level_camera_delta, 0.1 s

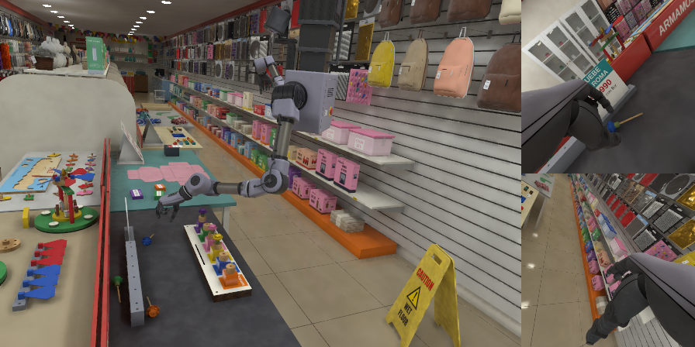R 28 136 2509, 14 98 16, 24 -19 95, 96, tips 15 -12 123, 26 105 124, 5 106 125, -16 106 122, -40 102 103. L -360 634 1362, -21 98 -3, 98 21 6, 23, tips 15 -20 125, 23 -73 126, 5 -43 74, -11 -40 66, -27 -37 59. Base. Camera 745, 2 28 96, 100 -8 0

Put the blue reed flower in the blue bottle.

R500500500500500500500 L457518475523484487501t500499500i500501500m500500500r500500500l500500500 B500500500
